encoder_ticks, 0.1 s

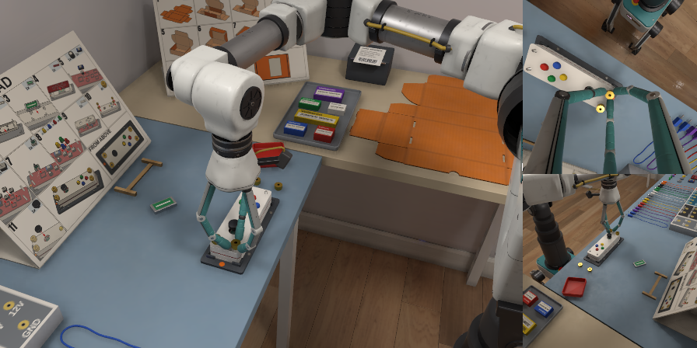R joints 101 21 -94 100 -87 87 163, 472 41 852, 0 0 -100, -9 100 0, 16, tips 0 -14 199, 12 7 200, -12 8 200. Torso joints 255. Base. Camera 197 564 1470, 31 -72 -62, -92 -40 1
3195,2290,977,3180,1054,3033,3902,16,0,-14,199,12,7,200,-12,8,200,255,0,0,2048

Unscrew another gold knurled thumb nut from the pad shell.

3190,2291,981,3178,1052,3036,3698,0,0,-10,198,5,2,197,-6,3,197,255,0,0,2048
